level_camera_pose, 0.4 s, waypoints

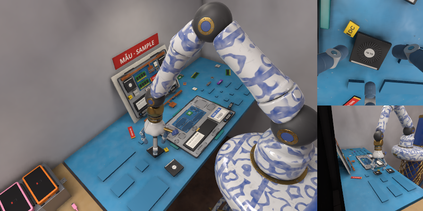R -102 726 552, -13 99 -10, -83 -16 -53, 69, tips 0 -42 147, 37 21 146, -37 21 147. Base. Camera 775, -8 67 74, 99 12 0
R474682388487599490417484447069t500500500i500500500m500500500 B500500500

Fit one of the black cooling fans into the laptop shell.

R473682387487598486427482434069
